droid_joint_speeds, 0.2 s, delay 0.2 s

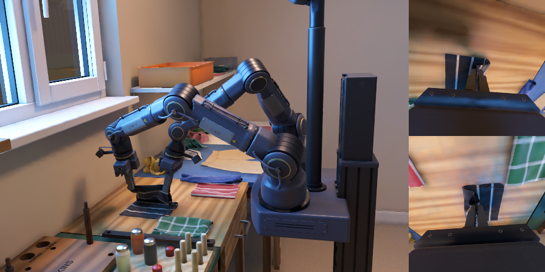R joints -70 68 -53 93 39 39 10, 483 64 844, 27 1 -96, 4 100 3, 4. L joints -8 62 4 56 -10 66 -163, 619 65 846, -5 -23 -97, 4 -97 23, 5. Torso joints 466. Base. Camera -9 1355 1353, 25 -94 -23, -97 -25 -4

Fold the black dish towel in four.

[0.09, 0.29, 0.05, -0.40, -0.06, 0.30, 0.22, 0.95, 0.24, 0.08, 0.07, -0.02, 0.07, -0.03, -0.18, 1.00, 0.000, 0.000, 0.000, 0.00]
